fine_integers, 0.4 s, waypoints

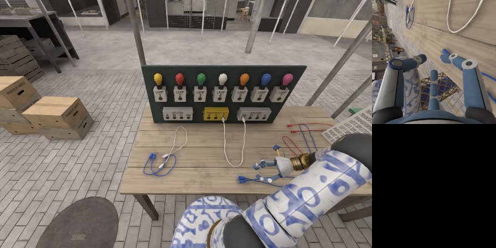R 353 -205 102, 10 82 -56, -26 -53 -81, 36, tips 0 -26 147, 22 13 146, -23 13 146. Base. Head 0 46. Camera 21 150 775, 70 0 -72, 0 -100 0
35268,-20549,10216,-21428,3409,467,3611,0,-2618,14654,2231,1287,14604,-2260,1332,14645,0,0,0,10,7989

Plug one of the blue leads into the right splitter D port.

34759,-22749,7269,-21476,1595,-694,3605,0,-2617,14651,2231,1286,14599,-2254,1328,14639,19,-8,2,15,7989
